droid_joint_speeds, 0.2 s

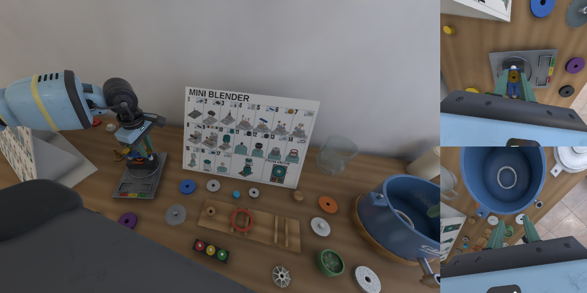R joints 124 65 -90 112 -86 94 77, 463 -336 216, 1 1 -100, -50 -86 -1, 38. L joints 118 73 -101 109 -94 80 130, 454 403 111, 0 0 -100, -100 -6 0, 23. Torso joints 392. Base. Head 22 48. Camera 193 30 554, 62 25 -74, 37 -93 0

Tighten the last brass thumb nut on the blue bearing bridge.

[0.01, 0.00, 0.00, 0.00, 0.00, 0.00, 0.00, 0.66, -0.09, 0.00, 0.11, 0.00, -0.02, 0.04, -2.08, 0.85, -0.002, 0.000, 0.000, 0.00, 0.00, 0.00]
